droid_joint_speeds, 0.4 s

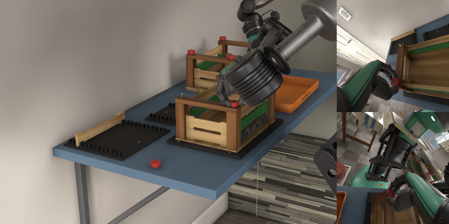R joints 92 41 -114 95 126 -76 -110, 353 -128 156, -1 0 -100, -88 47 1, 17, tips 17 30 124, 24 62 125, 5 63 125, -10 43 56, -22 42 51. L joints 41 43 -72 132 14 -109 103, 353 123 157, 1 -1 -100, -85 -52 0, 18, tips 14 -29 124, 25 -62 125, 7 -62 125, -10 -43 56, -22 -41 51. Torso joints 353. Base. Camera -285 1435 667, 51 -79 -35, -84 -54 -3

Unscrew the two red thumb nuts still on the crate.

[0.03, -0.23, -0.06, -0.12, -0.09, -0.29, -0.49, 0.97, 0.000, 0.000, 0.000, -0.002, -0.004, 0.000, 0.000, 0.000, 0.000, 0.000, 0.000, 0.000, 0.000, 0.000, 0.000, 0.64, -0.19, -0.54, -0.25, 0.61, -0.27, 1.00, 0.97, 0.000, 0.000, 0.000, 0.000, 0.000, 0.000, 0.000, -0.003, 0.002, 0.000, 0.000, 0.000, 0.000, 0.000, 0.000, 0.003, 0.000, 0.000, 0.000]
